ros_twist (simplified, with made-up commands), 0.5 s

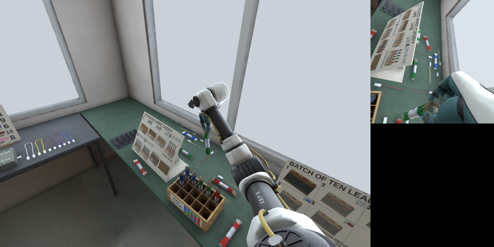R 487 -554 1141, -19 0 -98, 92 -36 -17, 10, tips 14 29 124, 16 63 125, 7 45 63, -10 43 56, -22 42 51. Base. Head -40 32. Camera 59 -63 1574, 65 -55 -53, -64 -76 0

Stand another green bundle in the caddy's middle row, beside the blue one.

twist: {linear: {x: -0.005, y: 0.000, z: 0.002}, angular: {x: 0.00, y: 0.00, z: 0.00}}
gripper: {position: 0.000}
thumb: {thumb_x: 0.000, thumb_y: 0.000, thumb_z: 0.000}
index: {index_x: 0.000, index_y: 0.000, index_z: 0.000}
middle: {middle_x: 0.000, middle_y: 0.000, middle_z: 0.000}
ring: {ring_x: 0.000, ring_y: 0.000, ring_z: 0.000}
little: {little_x: 0.000, little_y: 0.000, little_z: 0.000}
cmd_vel: {linear: {x: -0.202, y: 0.031}, angular: {z: 0.141}}
head: {pan: 0.00, tilt: 0.00}
